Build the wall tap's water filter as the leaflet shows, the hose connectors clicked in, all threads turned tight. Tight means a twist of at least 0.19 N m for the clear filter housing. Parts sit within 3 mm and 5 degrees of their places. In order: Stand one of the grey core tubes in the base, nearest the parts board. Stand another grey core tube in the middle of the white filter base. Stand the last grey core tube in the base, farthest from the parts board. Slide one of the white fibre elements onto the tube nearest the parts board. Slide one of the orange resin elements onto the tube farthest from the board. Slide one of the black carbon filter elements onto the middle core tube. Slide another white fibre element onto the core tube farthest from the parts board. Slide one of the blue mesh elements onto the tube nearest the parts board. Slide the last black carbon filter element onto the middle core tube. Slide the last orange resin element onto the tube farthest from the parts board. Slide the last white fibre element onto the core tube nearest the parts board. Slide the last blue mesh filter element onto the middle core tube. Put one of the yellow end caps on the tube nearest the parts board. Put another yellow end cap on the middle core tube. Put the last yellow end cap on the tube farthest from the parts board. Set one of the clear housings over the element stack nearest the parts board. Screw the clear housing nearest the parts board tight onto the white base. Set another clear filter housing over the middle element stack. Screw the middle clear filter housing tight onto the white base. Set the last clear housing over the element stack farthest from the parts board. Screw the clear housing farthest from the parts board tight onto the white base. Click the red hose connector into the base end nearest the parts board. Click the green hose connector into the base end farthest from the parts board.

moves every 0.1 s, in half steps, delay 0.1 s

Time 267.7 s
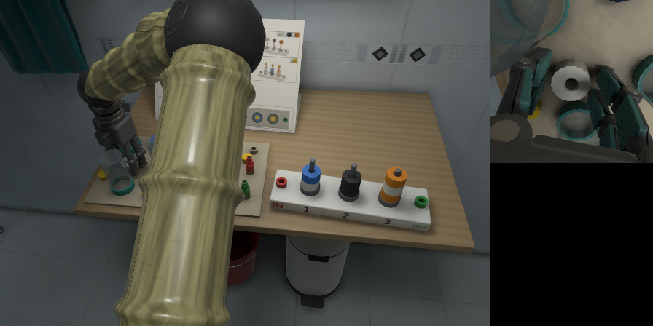C545 R413671425500600501589500454037e490552355

hold
R500496500
R500474500
R500448500
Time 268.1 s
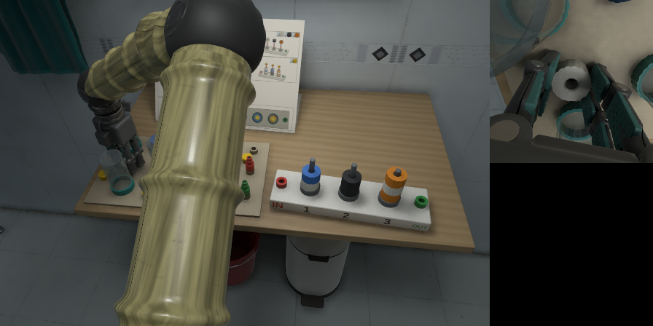C545 R413669425501600501589500454037e491551354

R501422497e514464477
R506406498e519460471
R526402495e529454464
R543406489e543454460
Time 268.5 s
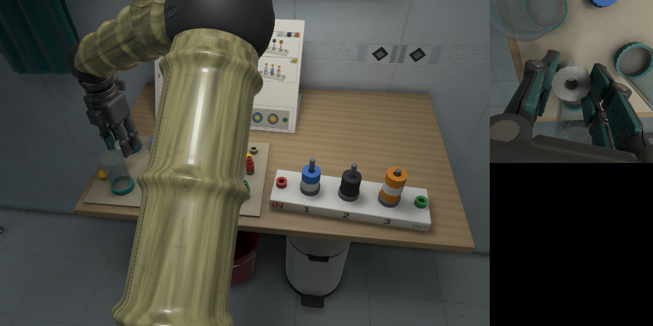C545 R415650424500600501589500454037e495541348

R566422484e560458456
R585446480e571466456
R600470478e579476456
R603486476e581486457
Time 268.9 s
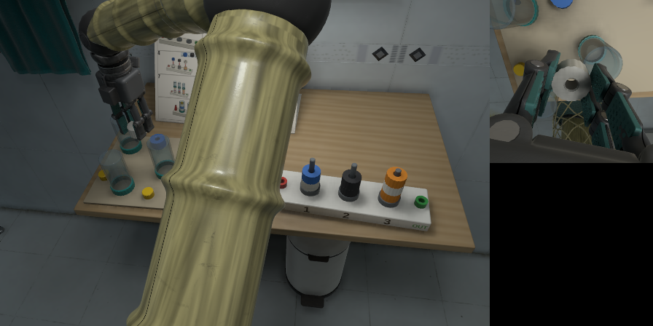C545 R433637420500600501589500454037e510534338

R605494475e580490455
R607496473e578492454
R607496473e577494453
R606494476e574498449
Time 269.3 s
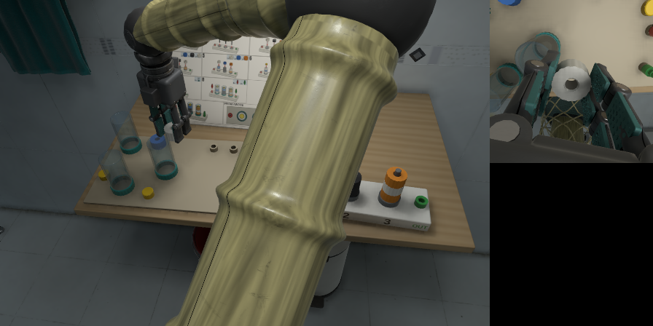C545 R457636414500600501589500454037e528532327

R603494476e572500449
R605496475e570502447
R606496476e568504446
R605496475e565506446
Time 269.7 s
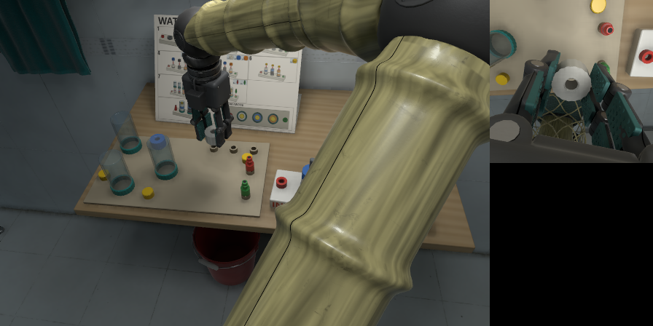C545 R481635409500600501589500454037e544533316

R605496475e563508442
R605494475e560510442
R605496475e558514443
R605496475e556514442
